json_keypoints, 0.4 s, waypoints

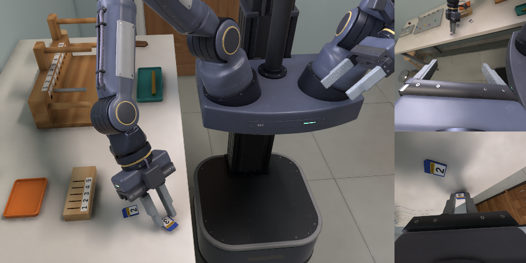R 488 -350 822, 40 35 -85, -64 77 1, 23. L 340 20 1008, 26 -76 -59, -91 1 -41, 110. Camera 938 -331 1437, -75 8 -66, 9 100 1
{"right": {"points": [440.1, -391.5, 923.7, 502.3, -366.3, 821.9, 474.7, -333.5, 822.2]}, "left": {"points": [309.3, 111.8, 1079.1, 280.6, 20.7, 981.7, 399.4, 19.5, 1034.4]}}

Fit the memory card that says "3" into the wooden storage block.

{"right": {"points": [428.1, -404.2, 944.9, 488.8, -375.2, 844.2, 477.9, -345.0, 851.7]}, "left": {"points": [309.1, 112.0, 1079.1, 280.4, 20.8, 981.7, 399.2, 19.6, 1034.6]}}
